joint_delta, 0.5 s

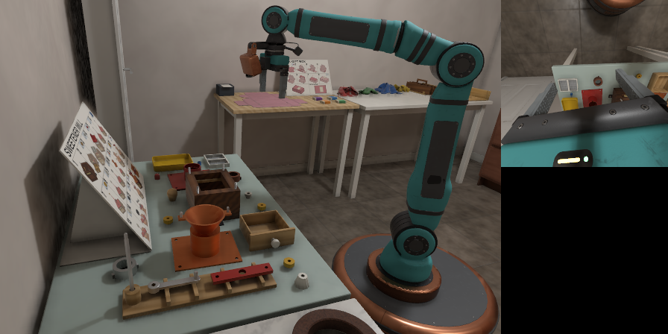R joints 44 -4 89 0 95 -44, 454 -382 285, 0 0 -100, 0 100 0, 110. Base. Camera 1115 600 506, -47 -79 -39, -87 50 4

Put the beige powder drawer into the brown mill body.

R499501500500500501500 B581474500
